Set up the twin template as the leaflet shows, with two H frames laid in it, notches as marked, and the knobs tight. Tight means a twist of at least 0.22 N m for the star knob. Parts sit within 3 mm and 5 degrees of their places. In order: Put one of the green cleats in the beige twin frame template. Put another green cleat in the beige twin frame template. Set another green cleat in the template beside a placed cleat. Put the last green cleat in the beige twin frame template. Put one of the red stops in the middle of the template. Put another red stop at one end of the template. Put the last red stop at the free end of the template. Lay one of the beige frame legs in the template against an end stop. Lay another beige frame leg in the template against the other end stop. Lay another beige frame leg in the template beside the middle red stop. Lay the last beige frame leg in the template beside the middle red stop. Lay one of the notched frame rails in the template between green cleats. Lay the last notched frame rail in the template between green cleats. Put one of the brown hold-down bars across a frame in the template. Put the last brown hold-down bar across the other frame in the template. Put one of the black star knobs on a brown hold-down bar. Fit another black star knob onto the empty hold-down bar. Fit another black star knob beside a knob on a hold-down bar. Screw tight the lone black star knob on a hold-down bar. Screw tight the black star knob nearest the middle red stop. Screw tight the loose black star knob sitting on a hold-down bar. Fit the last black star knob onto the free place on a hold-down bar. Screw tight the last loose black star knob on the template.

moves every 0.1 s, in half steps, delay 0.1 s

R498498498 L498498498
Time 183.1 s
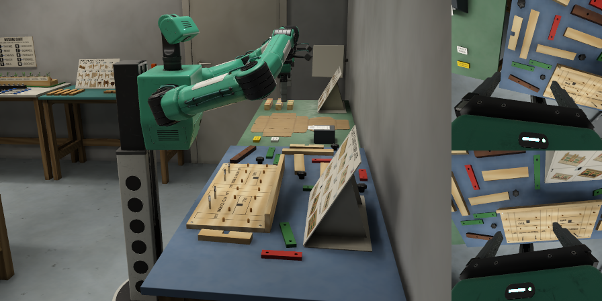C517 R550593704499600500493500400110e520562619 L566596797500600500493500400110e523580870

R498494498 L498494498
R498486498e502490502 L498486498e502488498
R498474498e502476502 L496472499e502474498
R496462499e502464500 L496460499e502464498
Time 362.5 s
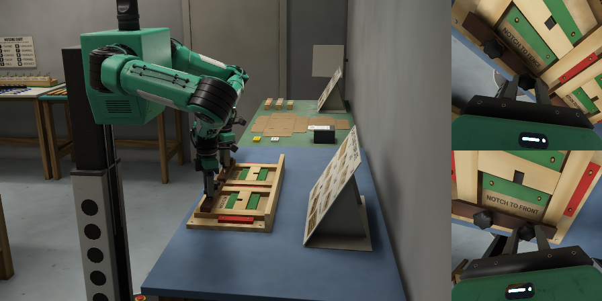C517 R480659634500600500529500404034e490564551 L493657703500600500543500410035e504586793

L496508499e503498495
L498510498
L498508498
L498506498
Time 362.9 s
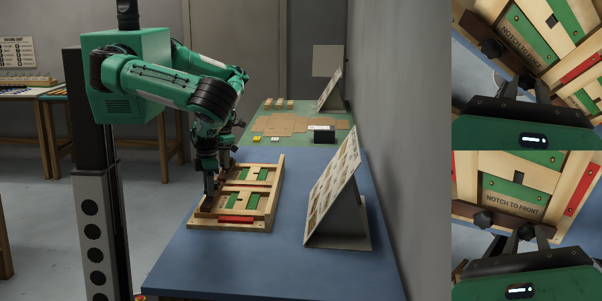C517 R480659634500600500529500404034e490564551 L493659703500600500543500410035e504586793

hold
L498500500
hold
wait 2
R498500498502548500500 L498500498500546500500
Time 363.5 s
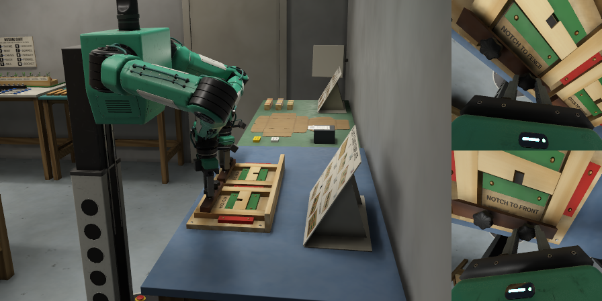C517 R480659634500600500529500404034e490564551 L493660703500600500543500410035e504587793

R498500498502596500500 L498500500500592500500e521472491
R498500498502618500500 L498498500502612500500
R498500498502620500500e467548478 L498498500502614500500e528462486
R498500498502622500500 L498498500500614498500
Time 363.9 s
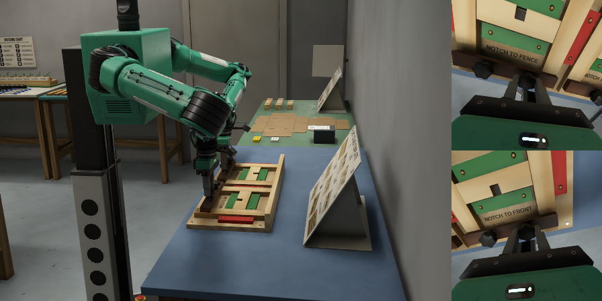C517 R480659634500600500466500406034e486571548 L493660703500600500482500402035e507583792

R498500498502622500500 L498498500500614498500e526460480
R498500498502620500500 L500498500502614498500
R498500498502620500500 L500498500502616498500
R497500496502620498500e464544487 L500498498500614498500e527458476
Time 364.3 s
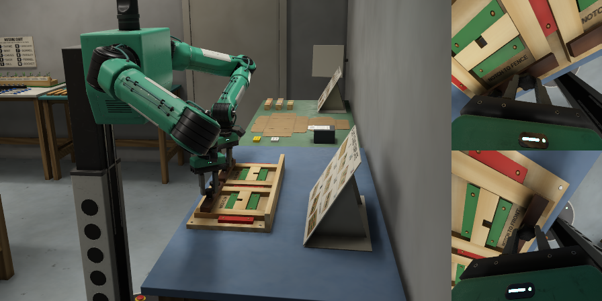C517 R480659635499600500406499466034e479581545 L493660703500600500415500447035e512575788

R497500496502620498500 L500498498500614498500
R497500496502620498500 L498498498500612498500
R497500496502620498500 L498498498500612498500e524456470
R497500496502620498500 L498498498500614498500e515472480
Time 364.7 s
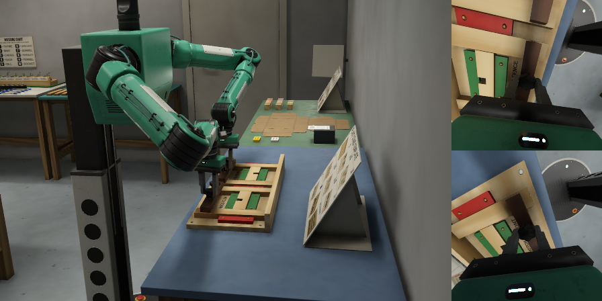C517 R480659635499600500413500550034e472591543 L493660703500600500404500527035e517566783

R497500496502618498500e465540499 L498498498500614498500e502496498
R497500496500620498500 L498498498500612498500e500500502
R497500496500620500500 L498498498500612498500e500500500
R497500496502620500500 L498498498500614500500e498502502
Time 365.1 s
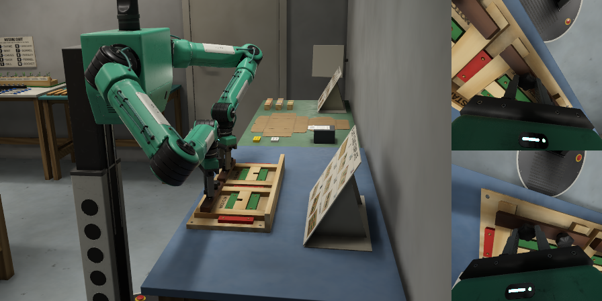C517 R480659635500600500482500598034e464600543 L493660703500600501455500589035e520563781

R497500496500618498500 L498498498500614500500e501498496
R497500496500622500500 L496498499500614500500e502496500
R497500496502614500500 L496498499500614500500e498502502
R497500496500572498500 L496498499500614500500e500500500
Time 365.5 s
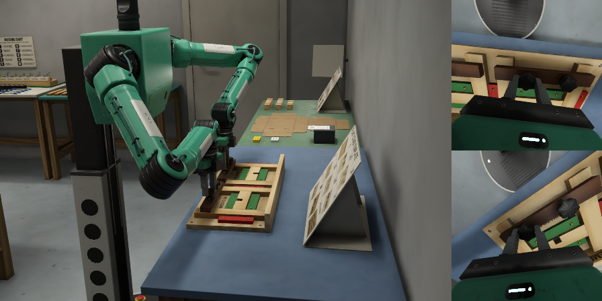C517 R480659635499600500563500578034e456610545 L493660703500600500535499594035e520562780

R497500496500526498500 L496498499500606500500e499502504
L496498499500570500500
hold
Le499502504
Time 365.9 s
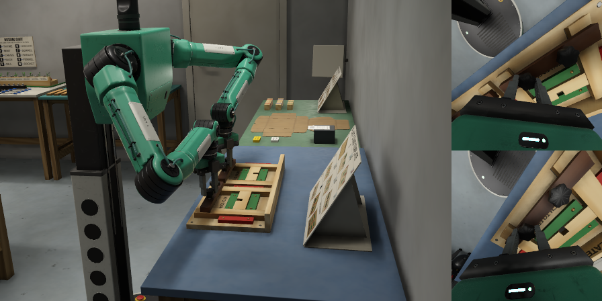C517 R480659635500600500578500563034e453613546 L493660703501600500583499557035e520563780

hold
hold
R498498498500500500500
hold
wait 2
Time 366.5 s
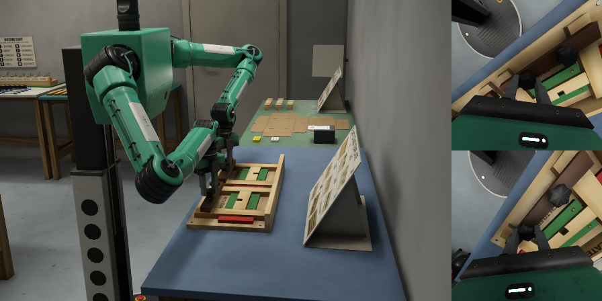C517 R480659635499600500578500563034e453613546 L493660703501600500583499556035e519563781

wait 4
R498498498500500500514 L496498499500500500514
R498500498500498500512 L496498501500498500512
R498500498500488498500 L498498500500488500500
R498500500500448498500 L500498500500446500500
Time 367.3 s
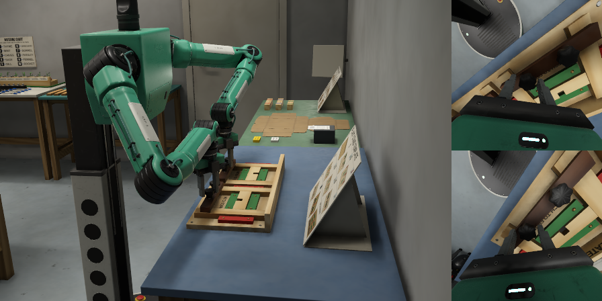C517 R480659634499600500577500564046e453613546 L493660703501600500582499557047e519563781

R498498500500406500500 L500500500500404500500
R498498500500382500500 L498500500498382500500
R498498500500378500500 L498498502498380500500
R498498500500378500500e543450492 L498498500500378500500
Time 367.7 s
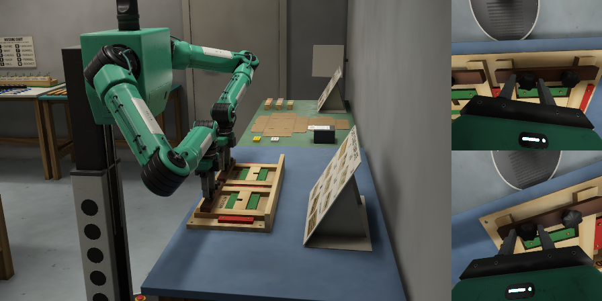C517 R480659634500600500519500598046e458607544 L493660703500600500527500596047e515570785

R498498500500380500500 L498500500500380500500
R500498500500378500500 L498500500500380500500
R498498500500378500500 L498498500500380500500e476534514
R498498500498380500500 L498498500500380500500
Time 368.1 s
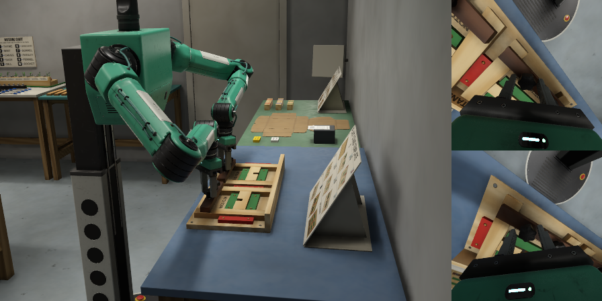C517 R480659634500600500436500577046e466598542 L493660703500600500443500582047e509579790

R498498500500380498500e537452505 L498498500500378500500
R498498502500378500500 L496500501500376500500
R498498500500378500500 L498498498500378500500
R498498500498378500500 L498500498500378500500e477534505
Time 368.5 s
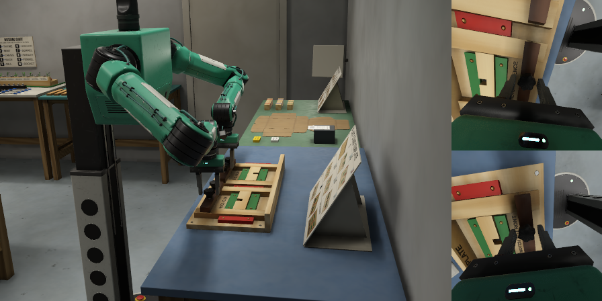C517 R480659634500600500400500500046e474588543 L493660703500600500400500507047e504587793

R498498500498380500500 L498500500500380500500
R498498500500378500500e536446515 L498498500500378500500
R498498500500378500500 L498498500500378500500
R498498500500378500500 L498500500500378500500
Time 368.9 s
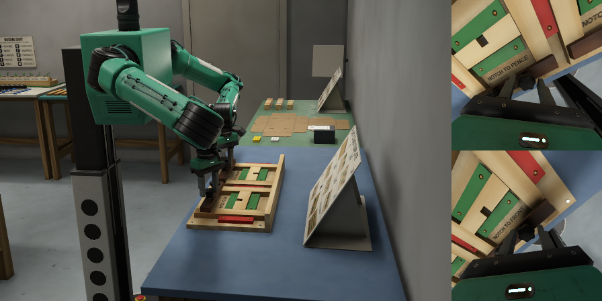C517 R480659634500600500437500423046e481578545 L493660703500600500431500428047e498594795

R498498500498378500500 L498500498500378500500e474532500
R498498500498380500500 L498498498500380500500
R498498500500380498500e535442531 L498498500500380500500
R498500500500380498500 L498500500500380500500
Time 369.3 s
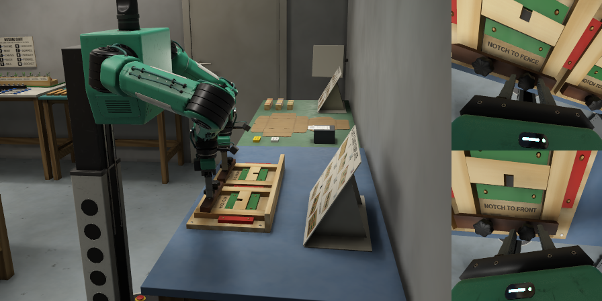C517 R480659634500600500520500402046e488567550 L493660703500600500512500401047e492602795

R498498500498386500476e519468518 L498498498500388500476
R498498500498430500500 L498498500500430498500
R498498498500484500500 L498498498500482498500
R496500499500546500500 L498500498500546500500
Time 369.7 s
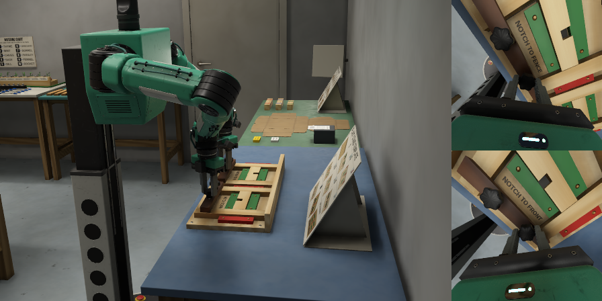C517 R480659634500600500575500433034e492560554 L493660703500600500569500428035e486608795

R498500498500596500500 L498500498500596498500e533468501
R498500498502620500500 L498500498500620498500
R498500498502624500500 L498500498500624500500
R496500499502622500500 L498500498500622498500e532462498
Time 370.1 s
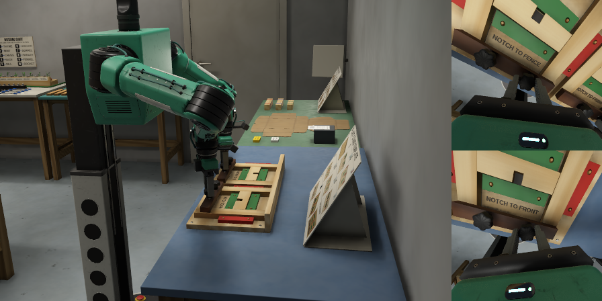C517 R480659634500600500517500401034e488568550 L493660703500600500509500400035e491603795

R498500498502622500500 L498500498500622498500
R498500498502622500500 L498500498500620500500
R498500498504624499500e463548483 L498500498500622500500
R498500498504622499500 L498500498500622498500e531462494
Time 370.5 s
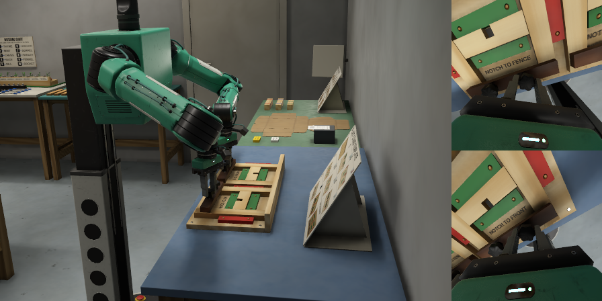C517 R480659634500600499434499425034e480579545 L493660703500600500429500430035e497596795

R498500498504624499500 L498500498500624500500
R498500498504622497500 L498500498500622500500
R498500498502622498500 L498500500500620500500
R498500498502622498500 L498500500500622500500e529460488
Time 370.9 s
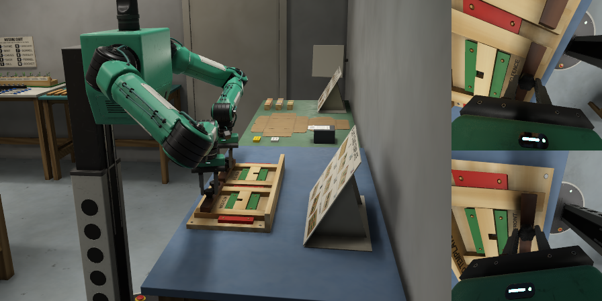C517 R480659634499600500400499503034e473589543 L493660703500600500401500511035e503588793

R498500498502624498500 L498500500500624500500
R498500498502622498500e464540499 L498500498500622500500
R498500498502622498500 L498500498500622500500
R497500496502622498500 L498500500500622500500
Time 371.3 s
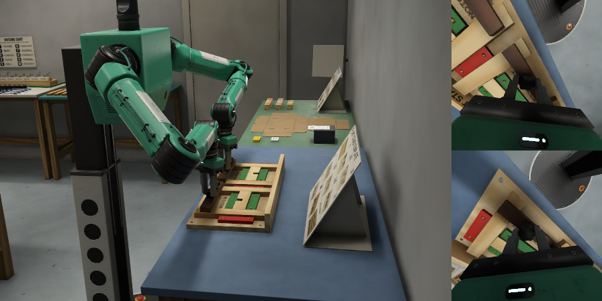C517 R480659635499600500440500580034e465599543 L493660703500600500447500585035e509580790

R497500496502622498500 L498500500500622500500e529454480
R497500496500622498500 L498500500500620500500
R497500496500622500500e463542509 L498500500500620500500
R497500496500622500500 L498500500500622500500
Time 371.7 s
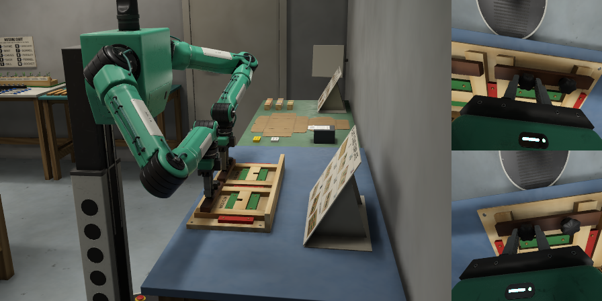C517 R480659635500600500524500597034e457609545 L493660703500600500531500595035e515571786

R497500496500614498500 L498500500500614500500
R497500496500574498500 L498500500500574500500
hold
hold
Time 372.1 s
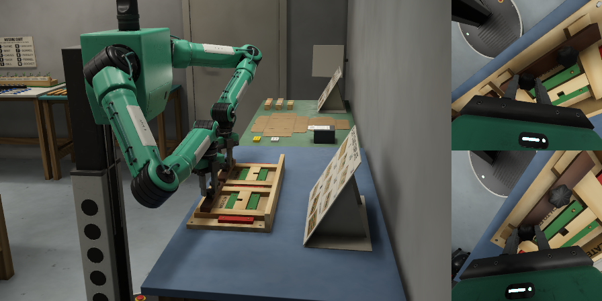C517 R480659635500600500578500562034e450617548 L493660703500600500583500556035e519563781

R497500494500500498500
R498498500500500500500 L498498500500500500500
hold
hold
hold
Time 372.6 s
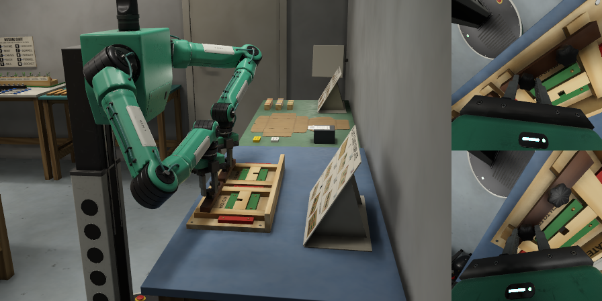C517 R480659635500600500579500562034e450617548 L493660703500600500583500555035e519563781

R497500496500496500514 L498500498500496500514
R497500494500486498512 L498500498500486500512
R497500496500448498500 L498500498500448500500
R498498500500406500500 L498498498500406500500
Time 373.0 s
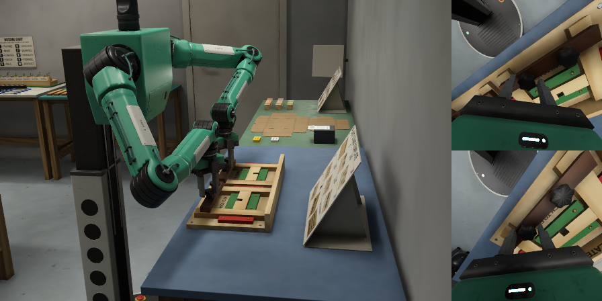C517 R480659634500600500574500568046e450617547 L493660703500600500579500562047e519564781

R498498500500382500500 L496498501500382500500
R498498502500380500500 L498500502500380500500
R498498500500378500500 L498500500500378498500
R498498500498380500500e543450490 L498498500500380498500
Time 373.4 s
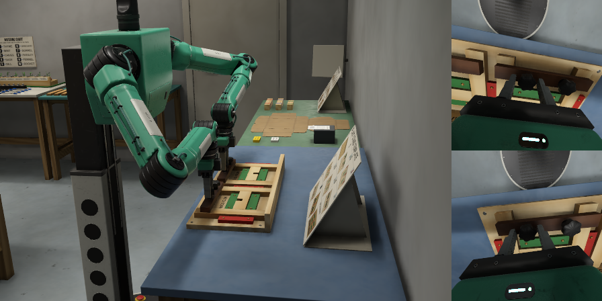C517 R480659634500600500499500600046e457609544 L493660703500600500507500600047e514573787

R500498500498378500500 L498498500500378500500
R498498500500378500500 L498500500500378500500e476536516
R498500500500378500500 L498500500500378500500
R498498500500378500500 L498498498500378500500
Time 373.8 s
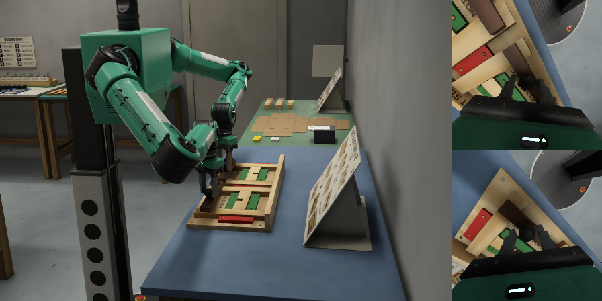C517 R480659634500600500422500563046e465599543 L493660703500600500427500569047e508581791

R498498500500378500500 L498498500500378500500
R498498500500380500500e539450503 L498500500500380500500e477532507
R498498500498378500500 L498500498500378500500
R498498500498378500500 L498498498500378500500
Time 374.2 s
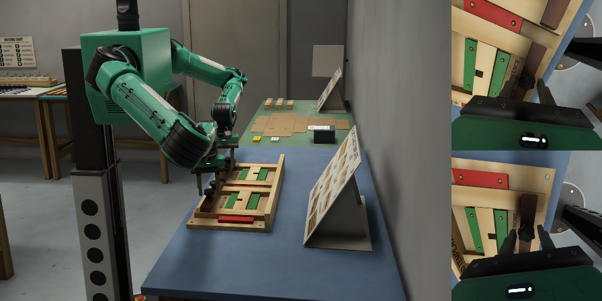C517 R480659634500600500402500479046e473589543 L493660703500600500401500487047e503589793

R498498500500378500500 L498498500500378500500
R498498500500380500500e534448513 L498500500500380498500
R498498500498380500500 L498500500500380500500
R498498500498378500500 L498498500500378500500e474532502
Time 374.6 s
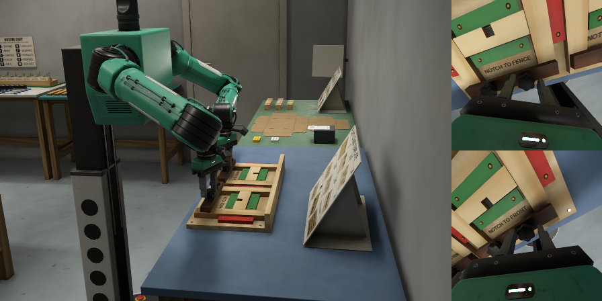C517 R480659634500600500454500411046e480579545 L493660703500600500448500415047e496597795

R498498502500378500500 L498500500500378500500
R498498500500378500500 L498498498500380500500
R498498500500378500500e534442529 L498498498500380500500
R498498500498388498476 L498498498500386498476
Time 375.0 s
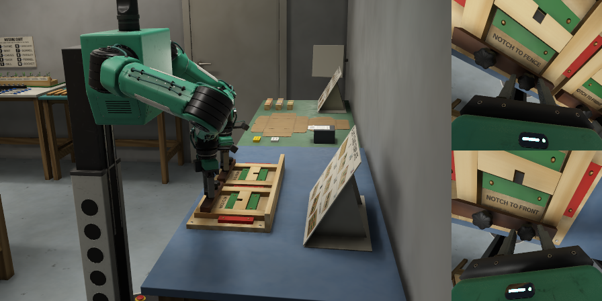C517 R480659634500600500540500409046e487568549 L493660703500600500533500406047e490604795

R498498500498430498500 L498500500500428498500
R498500500500482500500 L498500498500482498500
R498500500500546502500 L498500498500548500500e521480503
R498500500500594500500 L498500498500596500500
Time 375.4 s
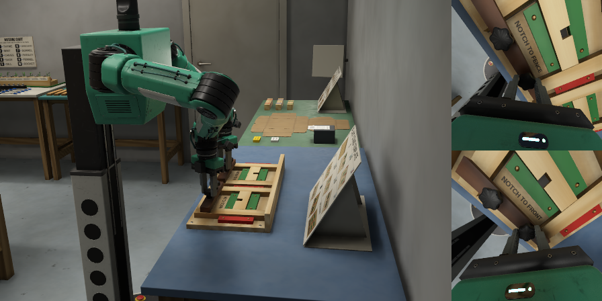C517 R480659634500600500570500429034e492561553 L493660703500600501565500424034e485609794

R498500500502618500500 L498500498500618500500
R498500498502624502500e464552473 L498500498500622500500e535460501
R498500498502624500500 L498500498500624500500
R498500498502622500500 L498500498500620500500
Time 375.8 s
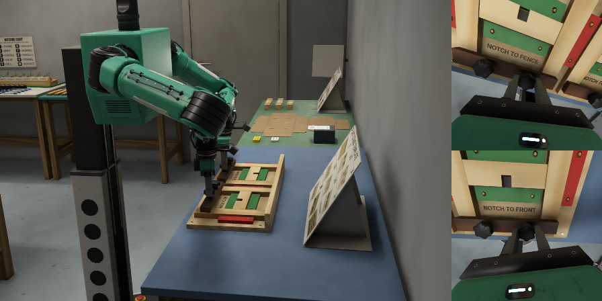C517 R480659634500600499495499400034e486571548 L493660703500600500486500401034e492602795

R498500498504624499500 L498500498500622500500
R498500498504624499500e463548481 L498500498500622500500e534462495
R498500498504622499500 L498500498500622500500
R497500496502622498500 L498500498500622500500
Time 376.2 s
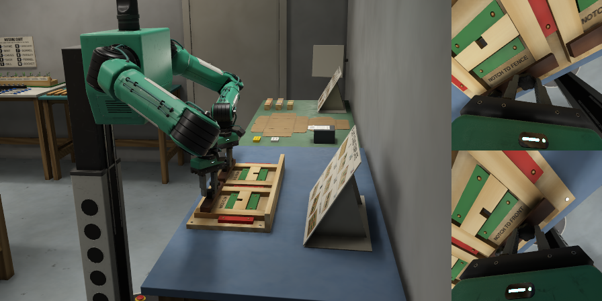C517 R480659635499600499419499442034e479582545 L493660703500600500414500448034e498594794

R497500496502622498500 L498500498500620500500e527464492
R497500496502624498500 L498500498500622500500
R497500496502624498500 L498500498500624500500
R497500496502622498500e463542495 L498500498500622500500e528460486
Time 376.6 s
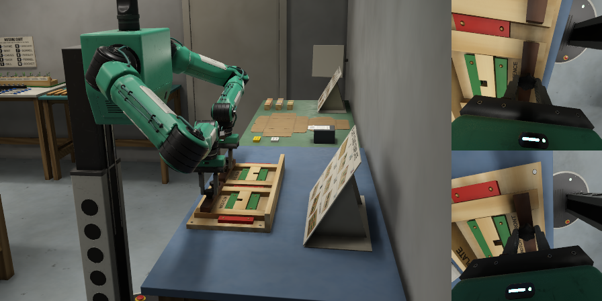C517 R480659635499600500404499526034e471592543 L493660703500600500406500534034e504587793

R497500496502622498500 L498500498500620500500
R497500496500622498500 L498500498500620500500
R497500496500622498500 L498502498500622500500e528460482
R495500497500622498500 L498502498500622500500
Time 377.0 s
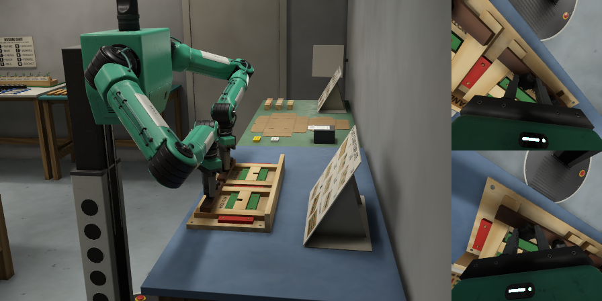C517 R480659635500600500459500591034e463602543 L493660703500600500466500594034e510579790

R495500497500622500500e462540505 L498502498500622500500
R495500497502622500500 L496502499500622500500
R495500497500622500500 L496502499500620500500
R495500497502614498500 L496502501500614500500e526454470
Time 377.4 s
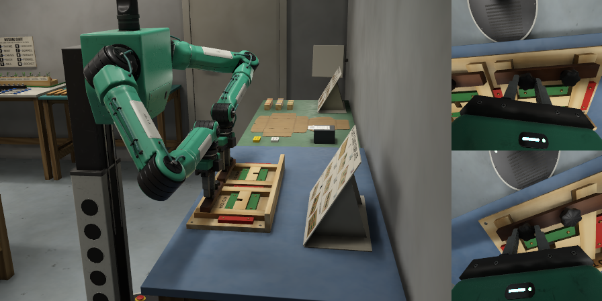C517 R480659635500600500545500589034e455611545 L493660703500600500552500586034e516570785

R495500497502572498500 L496502501500572500500
R495500497500530498500 L496502501500528500500
hold
hold
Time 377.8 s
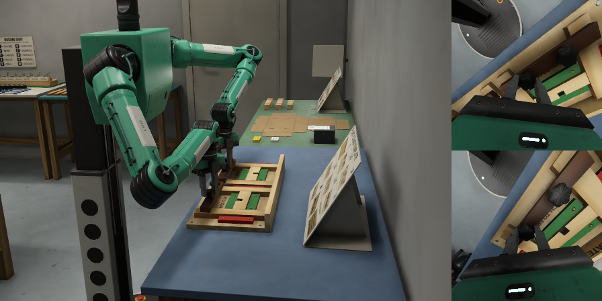C517 R480659635500600500579500561034e450617548 L493660703500600500583500556034e519563781

R498498500500500500500 L498498500500500500500
hold
hold
hold
R496500499500496500514 L498500498500496500515
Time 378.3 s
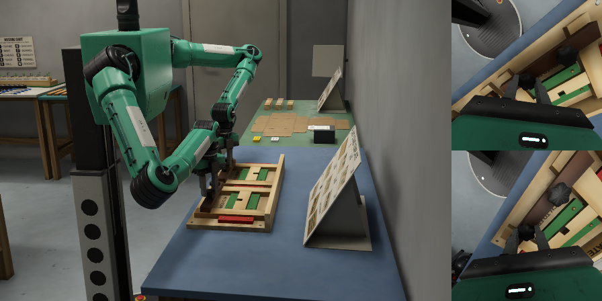C517 R480659635499600500579501561034e450618548 L493660703500600500583500555034e519563781

R495500497500486498512 L496500499500486500512
R495500497500446498500 L496500501500446500500
R498498498500404500500 L498500500500404500500
R500498502500382500500 L498500500500384500500
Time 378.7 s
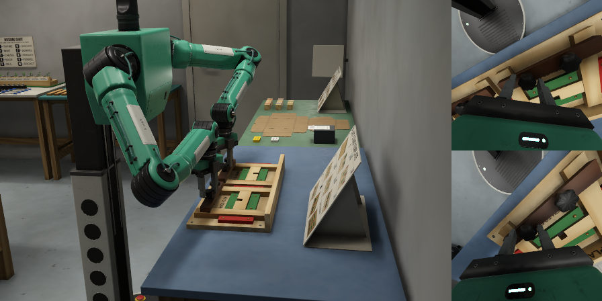C517 R480660634500600500560500580046e451616547 L493660703500600500566500575046e518565782

R500498502500380500500 L500500500500380498500
R498498500500378500500 L498498500500378498500
R498498500500378500500e543450490 L498498500500378500500
R498498500500378500500 L498500500500378500500
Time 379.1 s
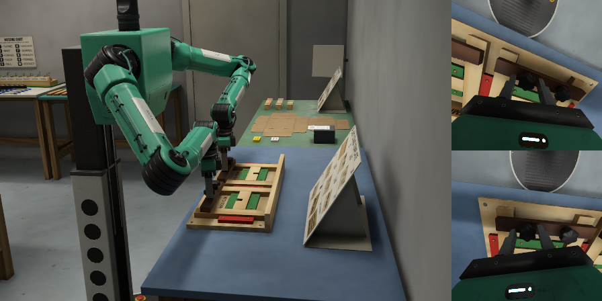C517 R480660634500600500477500597046e459607544 L493660703500600500485500599046e512575788

R498498500498378500500 L498500500500378500500e476536514
R498500500498378500500 L498500498500378500500
R498498500500380500500 L498498498500380498500
R498498500500378500500 L498500500500378500500
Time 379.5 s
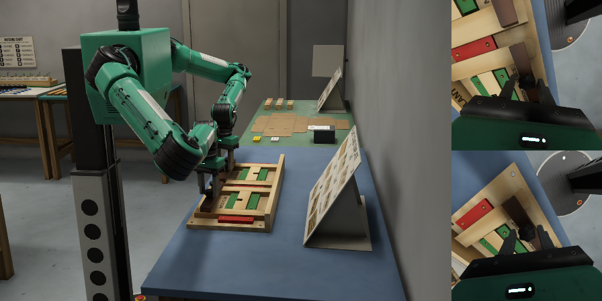C517 R480660634500600500410500543046e467597543 L493660703500600500413500550046e507583791

R498498500500380500500e537450503 L498498500500380500500e475532510
R498498500500378500500 L498500500500378500500
R498498500498378500500 L498498500500378500500
R498498500498378500500 L498500500500378500500
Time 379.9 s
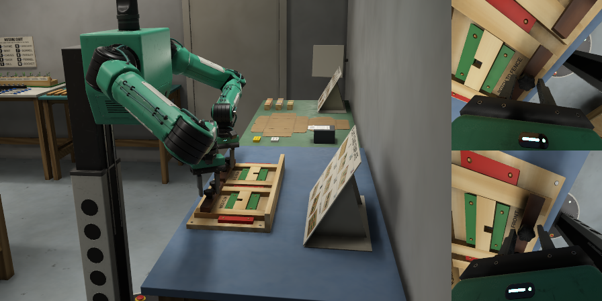C517 R480660634500600500409500458046e474587543 L493660703500600500406500465046e501591794

R500498500500378500500e536448513 L498498498500378500500e474532504
R498498500500380500500 L498498498500380500500
R498498500498380500500 L498498500500380498500
R498498500498378500500 L498500500500378498500e470536502
